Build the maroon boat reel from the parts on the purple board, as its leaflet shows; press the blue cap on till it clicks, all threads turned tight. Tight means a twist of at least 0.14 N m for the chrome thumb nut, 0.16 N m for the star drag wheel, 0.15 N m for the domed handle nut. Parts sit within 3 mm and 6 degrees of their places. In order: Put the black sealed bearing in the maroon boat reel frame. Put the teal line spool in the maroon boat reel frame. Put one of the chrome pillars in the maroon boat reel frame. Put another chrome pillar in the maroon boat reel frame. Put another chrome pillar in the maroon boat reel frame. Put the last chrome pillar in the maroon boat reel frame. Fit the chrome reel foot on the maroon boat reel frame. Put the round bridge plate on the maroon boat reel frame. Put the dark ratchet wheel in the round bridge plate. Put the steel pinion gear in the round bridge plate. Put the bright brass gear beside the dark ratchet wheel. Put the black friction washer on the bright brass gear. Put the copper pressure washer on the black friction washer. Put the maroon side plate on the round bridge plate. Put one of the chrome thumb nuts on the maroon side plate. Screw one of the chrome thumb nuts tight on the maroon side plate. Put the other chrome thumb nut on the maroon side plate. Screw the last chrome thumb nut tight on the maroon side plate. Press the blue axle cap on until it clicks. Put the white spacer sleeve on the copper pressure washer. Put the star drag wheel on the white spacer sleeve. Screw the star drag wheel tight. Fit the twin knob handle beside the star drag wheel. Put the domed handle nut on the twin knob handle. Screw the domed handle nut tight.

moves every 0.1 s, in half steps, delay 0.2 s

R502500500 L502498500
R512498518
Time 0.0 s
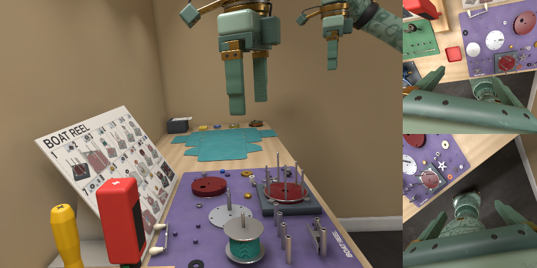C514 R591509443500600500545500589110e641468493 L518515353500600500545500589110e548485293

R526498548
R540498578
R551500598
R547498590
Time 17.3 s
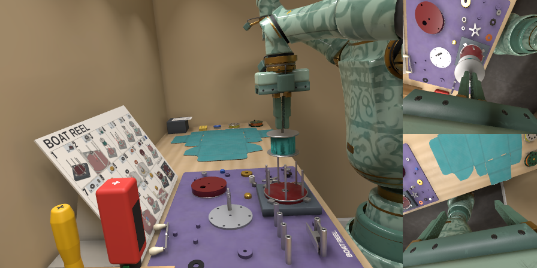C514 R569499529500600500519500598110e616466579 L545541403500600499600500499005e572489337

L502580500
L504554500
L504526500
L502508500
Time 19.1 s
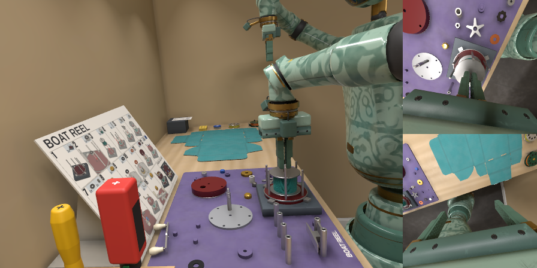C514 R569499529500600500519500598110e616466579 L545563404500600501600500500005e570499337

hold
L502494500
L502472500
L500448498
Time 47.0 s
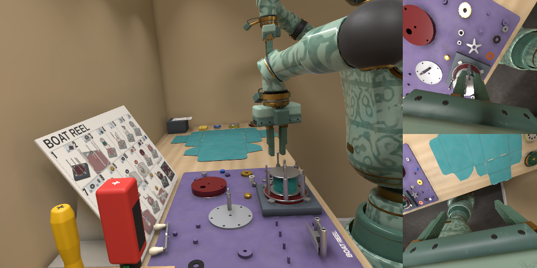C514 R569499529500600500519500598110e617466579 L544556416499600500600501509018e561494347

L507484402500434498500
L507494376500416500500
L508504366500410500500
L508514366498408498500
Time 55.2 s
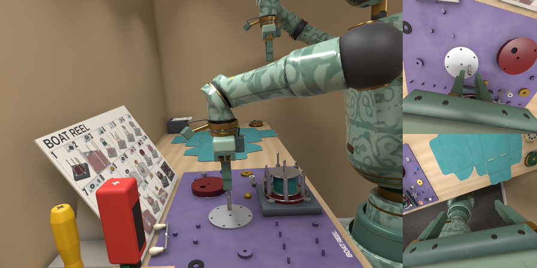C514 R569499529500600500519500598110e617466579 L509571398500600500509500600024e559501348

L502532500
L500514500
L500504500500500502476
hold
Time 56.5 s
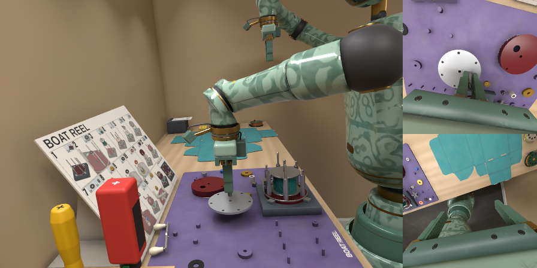C514 R569499529500600500519500598110e617466579 L511569398499600500515500599009e560500347

L585418511498594498500
L593438511498602498500
L599460512498606498500
L597478511498606498500
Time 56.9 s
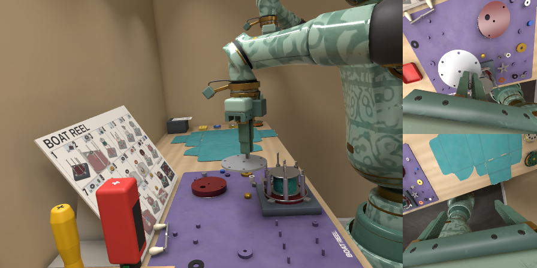C514 R569499529500600500519500598110e617466579 L527546400499600500569501572009e568492339

L590502509498598498500
L576520508500584498500
L552532506500556498500
L528534504500530500500
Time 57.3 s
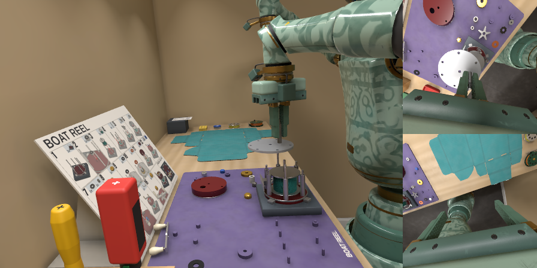C514 R569499529500600500519500598110e617466579 L544543402499600500599501515009e572493336

L512524501500512500500
L506508500
hold
hold
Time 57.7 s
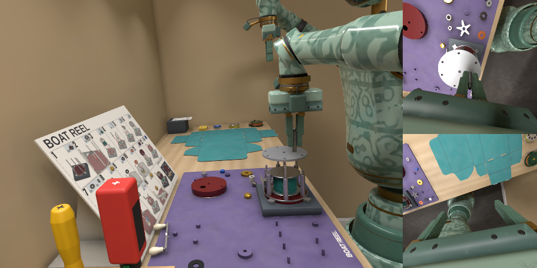C514 R569499529500600500519500598110e617466579 L551549403500600500599500487009e573497334

L502508502500502500500
L502518504
L502520502
L500516500
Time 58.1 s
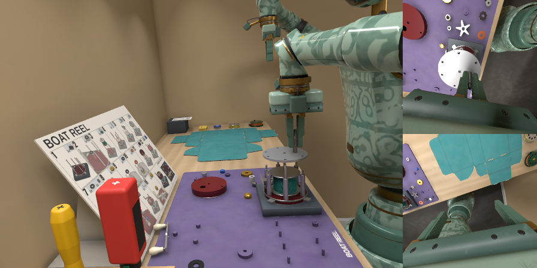C514 R569499529500600500519500598110e617466579 L552551403500600500599500486009e573498335

hold
hold
hold
L502514500
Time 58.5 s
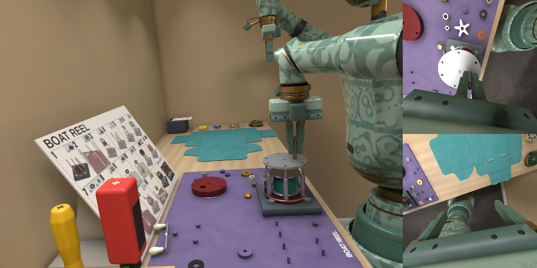C514 R569499529500600500519500598110e617466579 L552554404500600500599500486009e573499335

L500530500e500506498
L500530500
L500518500
L502510500
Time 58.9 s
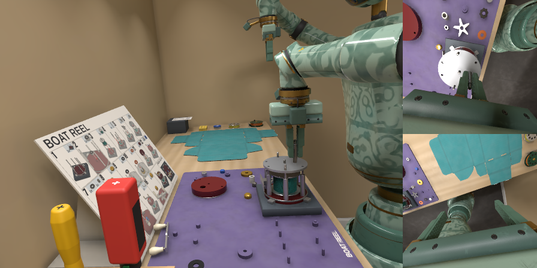C514 R569499529500600500519500598110e617466579 L552557404500600500599500486009e573500335

L502504500500500500510
L502500500500500500508
hold
hold
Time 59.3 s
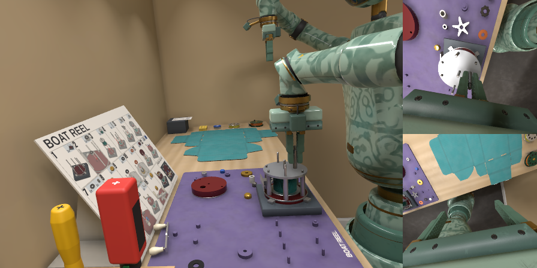C514 R569499529500600500519500598110e617466579 L552560404500600500599500486019e572501335

L500494500
L500468500
L500440500
L502428502500498500500
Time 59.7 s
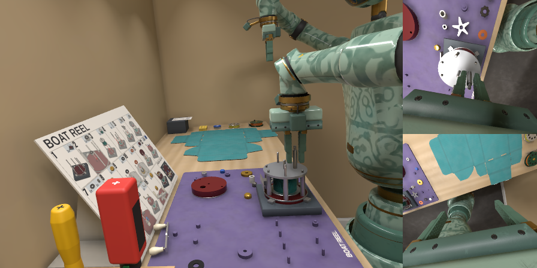C514 R569499529500600500519500598110e617466579 L552559404500600500599500486017e573501335

L503434510500494500521
L509458537500482500500
L515488567500466500500
L519522596500452498500
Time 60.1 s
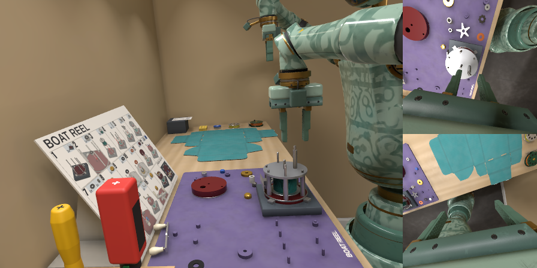C514 R569499529500600500519500598110e617466579 L552545405499600500599501490038e572495335

L522550612500444498500
L524576610500444500500
L523592598502450500500
L516602575502462500500
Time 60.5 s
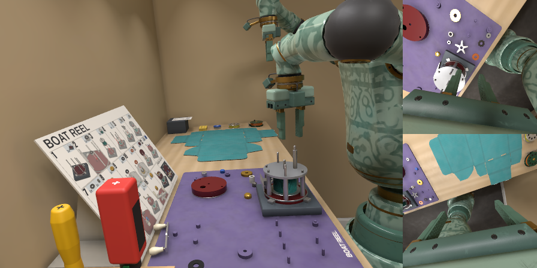C514 R569499529500600500519500598110e617466579 L556551426500600499597500525038e558491351

L512606553502474500500
L508586531504486500500
L505558514504494500500
L502530504
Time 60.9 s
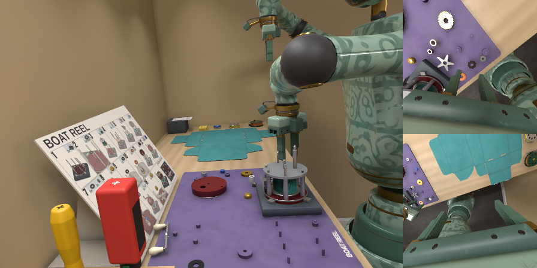C514 R569499529500600500519500598110e617466579 L559573440500600499587501548038e547500371

hold
hold
hold
L498514500
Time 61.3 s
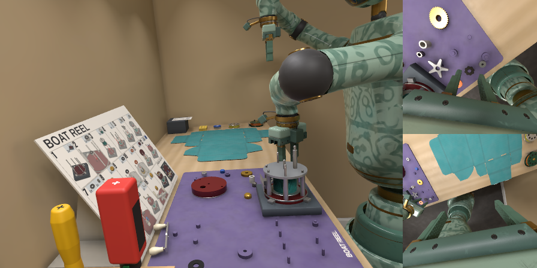C514 R569499529500600500519500598110e617466579 L559578441500600500587500550038e546506373

L496528502
L498528502
L500520500
hold
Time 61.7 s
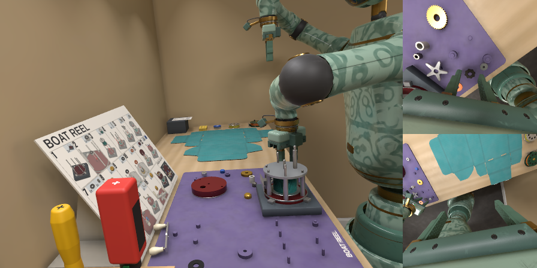C514 R569499529500600500519500598110e617466579 L558582442500600500587500550038e547508373

L502502500500500502476
hold
L500500500500500500500
hold
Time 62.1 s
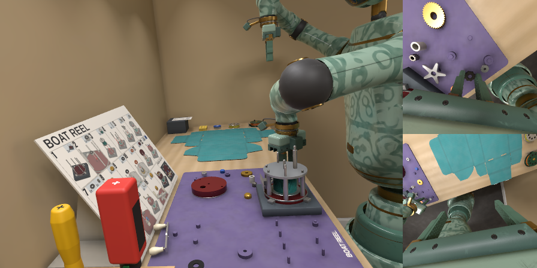C514 R569499529500600500519500598110e617466579 L558584442499600500587501550023e547510373

L500494498
L500472496500498500500
L499444492500496500500
L498416474500488500500
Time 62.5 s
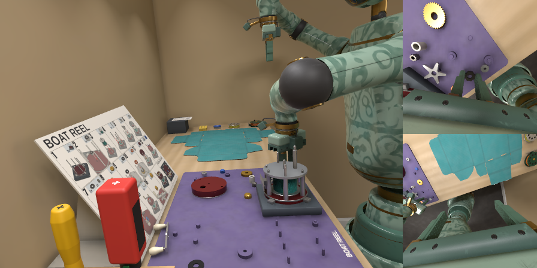C514 R569499529500600500519500598110e617466579 L558582441499600500587500550023e547509373

L494400453498478500500
L489396435498470500500
L488400425498466500500
L486406417498462500500
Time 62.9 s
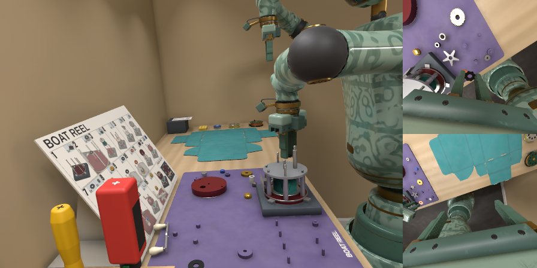C514 R569499529500600500519500598110e617466579 L557565435499600500580501559023e549498366

L487412413498460498500
L487430413498460498500
L486450417498462500500
L487480433498468500500
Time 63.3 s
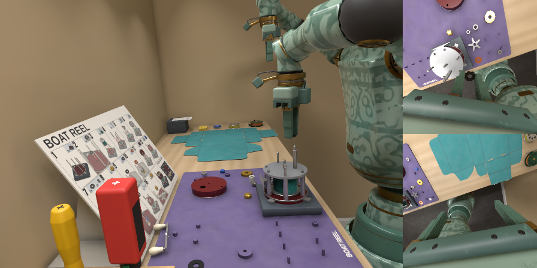C514 R569499529500600500519500598110e617466579 L554544415499600501558500581023e566484344

L492508451498478500500
L496526472498488500500
L499530486500494500500
L500520496
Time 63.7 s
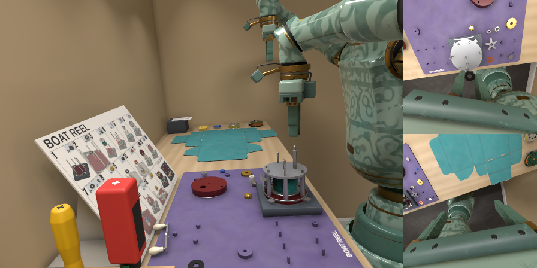C514 R569499529500600500519500598110e617466579 L552544404499600500544500590023e574487336

L500508498
hold
hold
L500508500500498500500
L500518500
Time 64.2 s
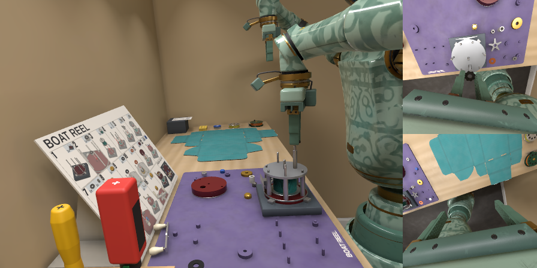C514 R569499529500600500519500598110e617466579 L552547403499600500543500590023e574489335

L500524500
L500522500
L500518500
L500512500
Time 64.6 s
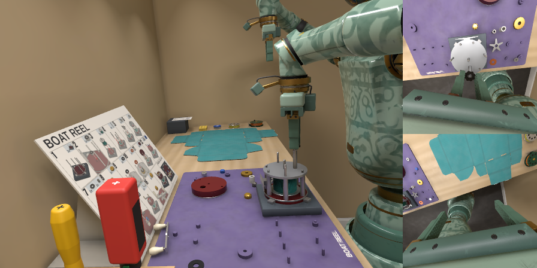C514 R569499529500600500519500598110e617466579 L551551403500600500542500591023e573491335

L500506500
L502502500
hold
hold
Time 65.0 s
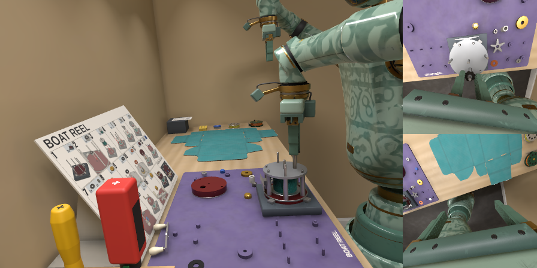C514 R569499529500600500519500598110e617466579 L551553403499600500542500591023e573492335

L500526500
L500550500
L500552500
L502536500
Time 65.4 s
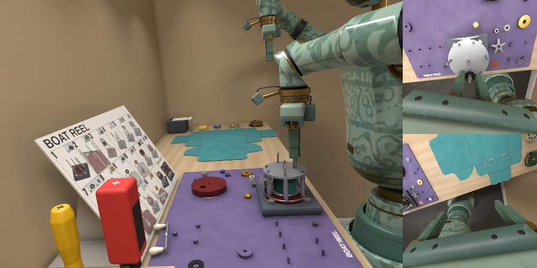C514 R569499529500600500519500598110e617466579 L551559403500600500542501591023e572494335

L502518500
L502504500502498500510
L500502500500498500505
hold
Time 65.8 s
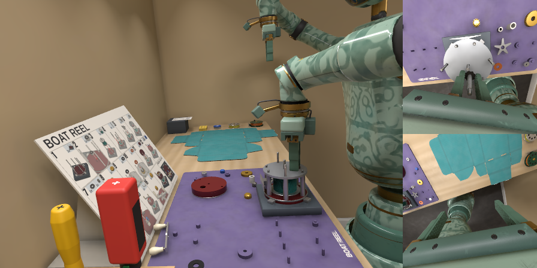C514 R569499529500600500519500598110e617466579 L551563404499600500542500591032e572496335

hold
L500498500
L500476498500500500500
L500448500
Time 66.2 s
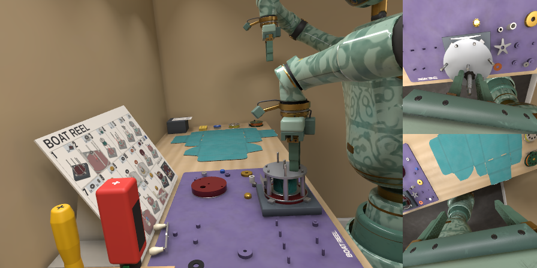C514 R569499529500600500519500598110e617466579 L551563404500600500541500591028e572496336

L502428500
L500424502
L491436511500502500500
L482454525
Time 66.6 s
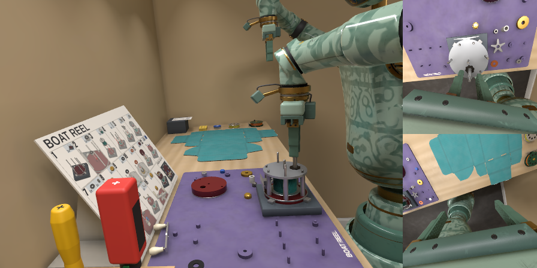C514 R569499529500600500519500598110e617466579 L551552404499600500541500591028e573492335

L469480544498504498500
L455504561500508498500
L444534572500508500500
L442560574500508502500
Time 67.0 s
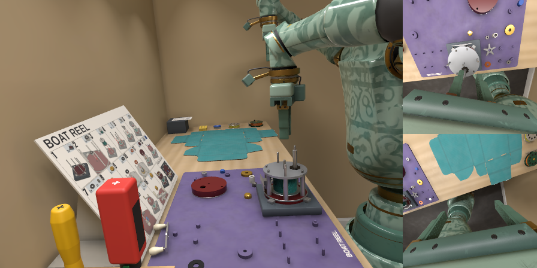C514 R569499529500600500519500598110e617466579 L546545410500600500544500590028e569486340

L449584566502508502500
L460598555502506502500
L473602538502504502500
L484596525
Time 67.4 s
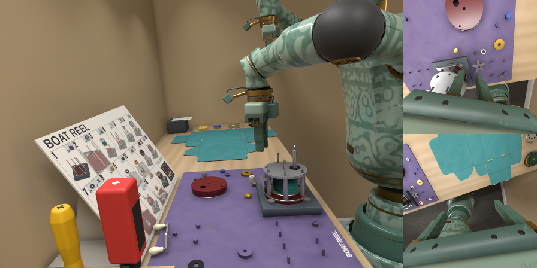C514 R569499529500600500519500598110e617466579 L534561426500600499549501587028e553494358

L493574512502502502500
L498550504
L500526500
L502508498502500500500
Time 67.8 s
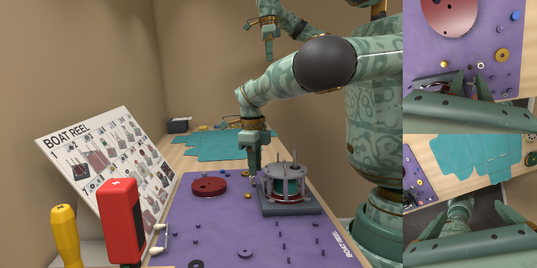C514 R569499529500600500519500598110e617466579 L531577429500600499550501586028e550503363

hold
hold
L498516500500500502492
L498532500
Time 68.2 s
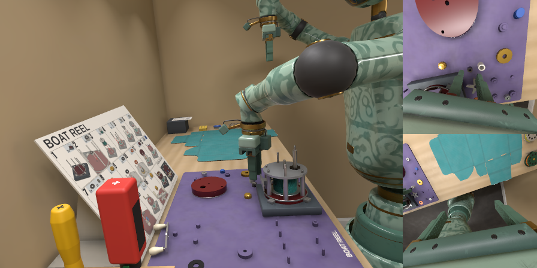C514 R569499529500600500519500598110e617466579 L532578429500600500550500586028e550504362

L498532500
L500522500
L500510500
L502502500500500500486
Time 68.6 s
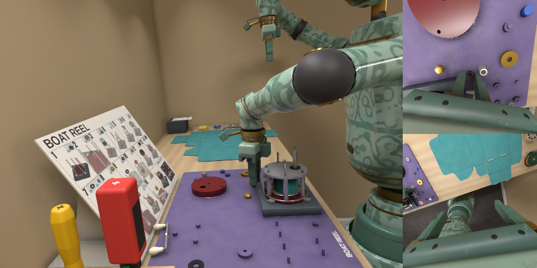C514 R569499529500600500519500598110e617466579 L531584429499600500550500586020e550507363

hold
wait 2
L500494500
L500472498
L502442498
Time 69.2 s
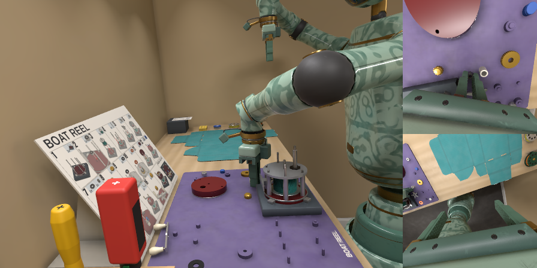C514 R569499529500600500519500598110e617466579 L531585429499600500550500586011e550508363

L507412492500498500500
L511392483500494500500
L521384465500486498500
L530388448498480498500
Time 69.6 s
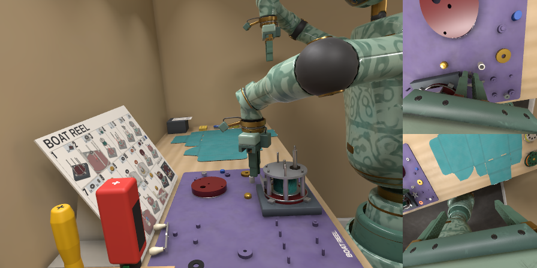C514 R569499529500600500519500598110e617466579 L531574429499600500550500587011e551501361

L542404429498472498500
L548422419498468498500
L548452421498468498500
L541480433498474498500
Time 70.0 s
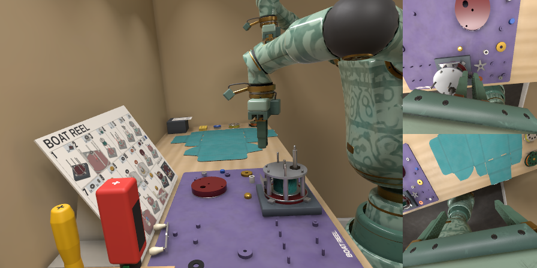C514 R569499529500600500519500598110e617466579 L539549416499600501534500594011e563487346

L526514454498482498500
L514536475500490498500
L505546490
L502540498
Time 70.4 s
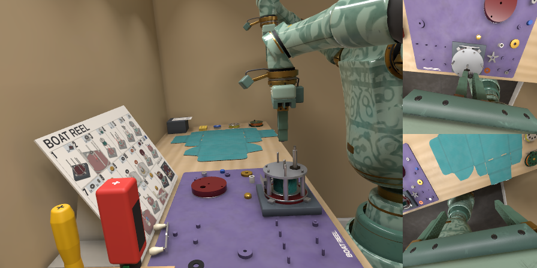C514 R569499529500600500519500598110e617466579 L545546405499600500520500598011e571488337

L502522500
L502506500
hold
L500500500
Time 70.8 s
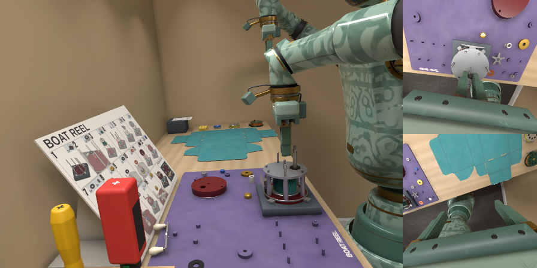C514 R569499529500600500519500598110e617466579 L546554404500600500518500598011e571492336

hold
L500508500
L500516500
L500518500
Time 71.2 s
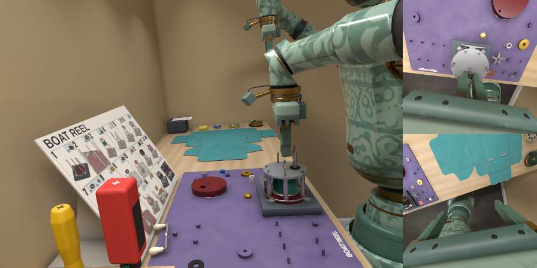C514 R569499529500600500519500598110e617466579 L546555404500600501518499598011e571492336

L500516500
hold
hold
hold
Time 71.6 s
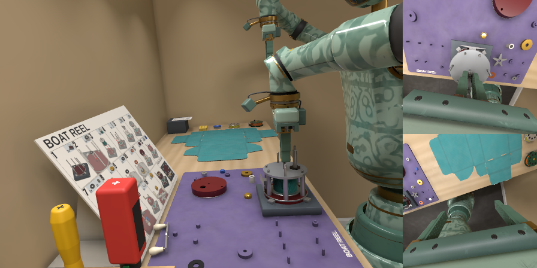C514 R569499529500600500519500598110e617466579 L546558404500600501518500598011e571493337

L500510500
L500522500
L500522500
L502514500500498502500
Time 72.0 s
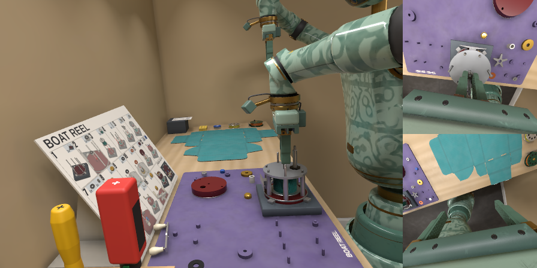C514 R569499529500600500519500598110e617466579 L546560404500600500518500598011e571494337

L502506500
L500502500500500500510
L500500500500500498508
L500500500500500500500
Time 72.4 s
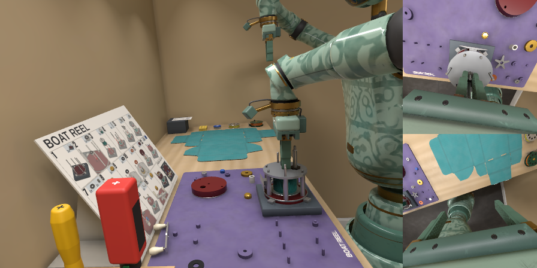C514 R569499529500600500519500598110e617466579 L546562404499600500517500599011e570495337

hold
L502494500
L502470500
L500446500
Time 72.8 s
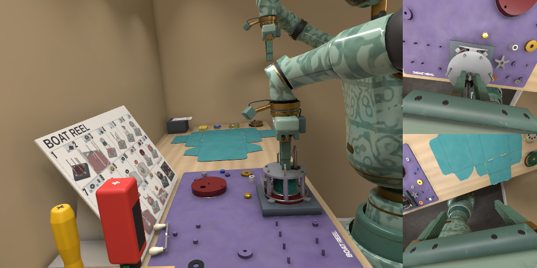C514 R569499529500600500519500598110e617466579 L546562404499600500517500599019e570495337

L502434502
L500436506498500500531
L492454527
L482478553
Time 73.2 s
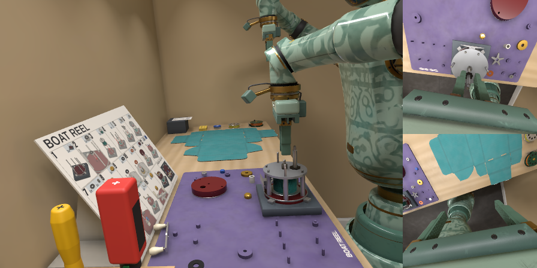C514 R569499529500600500519500598110e617466579 L546550404499600500517500599033e571490337

L470504582
L462524605
L461542613e426498607
L461554613
